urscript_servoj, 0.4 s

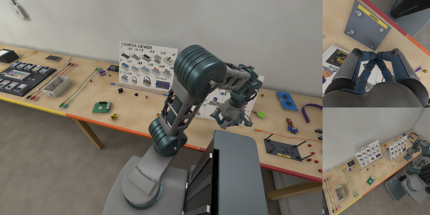R joints 109 29 9 117 1 55 -127, -241 -374 119, 0 1 -100, 98 -20 0, 7, tips 0 -13 156, 13 0 156, 0 13 156, -13 0 156. Torso joints 553. Base. Head -74 50. Camera -40 89 720, 17 -61 -77, -96 -27 0
servoj([1.9049, 0.5077, 0.1538, 2.0398, 0.0112, 0.9518, -2.2190])
rq_move(244)
set_thumb([0.000, -0.013, 0.156])
set_index([0.013, 0.000, 0.156])
set_middle([0.000, 0.013, 0.156])
set_ring([-0.013, 0.000, 0.156])
set_torso([0.553])
set_base([0.000, 0.000, 0.0000])
set_head([-1.2989, 0.8783])

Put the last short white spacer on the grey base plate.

servoj([1.9030, 0.5081, 0.1491, 2.0423, 0.0126, 0.9529, -2.2187])
rq_move(255)
set_thumb([0.000, -0.010, 0.155])
set_index([0.007, 0.000, 0.153])
set_middle([0.000, 0.007, 0.153])
set_ring([-0.007, 0.000, 0.153])
set_base([-0.031, 0.000, 0.0000])
